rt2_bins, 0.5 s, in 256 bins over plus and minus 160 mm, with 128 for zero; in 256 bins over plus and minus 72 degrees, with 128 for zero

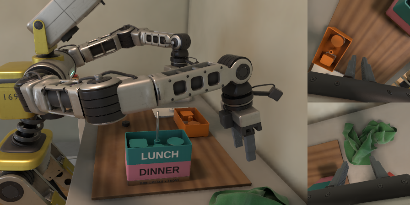R 574 -410 984, 25 0 -97, 0 -100 0, 56. L 508 21 986, 0 0 -100, -93 -36 0, 15. Base. Camera 260 -951 1310, 15 93 -34, 99 -15 2

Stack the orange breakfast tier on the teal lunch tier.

0 128 128 128 128 128 128 125 153 171 91 129 128 97 221 128 128 128
